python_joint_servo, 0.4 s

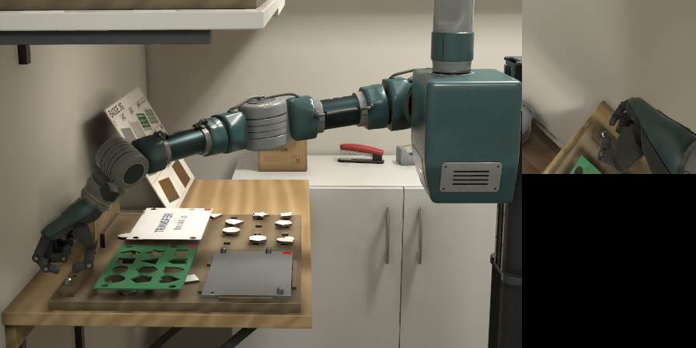R joints 84 -7 -91 37 61 -55 44, 738 141 56, 0 0 -100, 99 17 0, 10, tips 18 29 107, 17 65 108, 7 44 74, -10 40 66, -21 40 59. Torso joints 711. Base. Camera 332 1579 571, 4 -97 -23, -100 -4 -1
arm.servo_j([1.459, -0.131, -1.594, 0.648, 1.069, -0.967, 0.772])
arm.gripper.move(0.010)
arm.move_thumb(0.018, 0.029, 0.107)
arm.move_index(0.017, 0.065, 0.108)
arm.move_middle(0.007, 0.044, 0.074)
arm.move_ring(-0.010, 0.040, 0.066)
arm.move_little(-0.021, 0.040, 0.059)
torso.move(0.711)
base.move(0.000, 0.000, 0.000)

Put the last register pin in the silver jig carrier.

arm.servo_j([1.433, -0.136, -1.588, 0.624, 1.069, -0.942, 0.750])
